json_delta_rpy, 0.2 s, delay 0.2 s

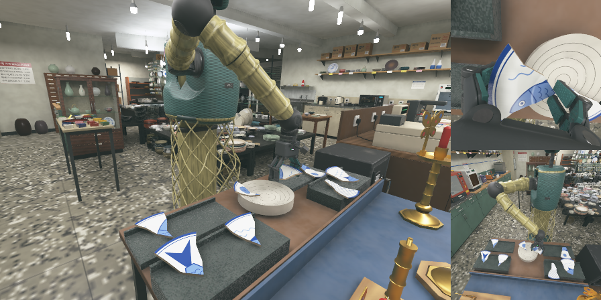R 656 -72 877, 1 0 -100, -18 -98 0, 98. Base. Camera 1130 -772 1213, -75 61 -28, 63 78 2

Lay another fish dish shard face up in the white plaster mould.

{"arm": {"position": {"x": 7.0, "y": -10.5, "z": -10.6}, "rotation": {"roll": 0.0, "pitch": 0.2, "yaw": -4.2}, "grip": 0.77}}
